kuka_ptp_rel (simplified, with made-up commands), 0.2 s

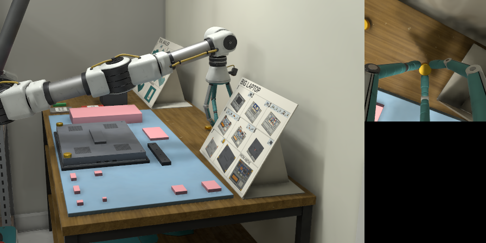R joints 129 21 -86 24 -93 104 -83, 852 -267 70, 4 0 -100, -8 -100 0, 18, tips 0 -15 199, 13 7 200, -15 8 199. Torso joints 86. Base. Camera 228 -1886 553, 28 92 -27, 96 -29 1

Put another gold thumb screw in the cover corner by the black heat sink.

PTP_REL {A1 -0.01, A2 6.51, A3 1.21, A4 13.59, A5 1.69, A6 1.58, A7 -2.18}
GRIP(3.0)
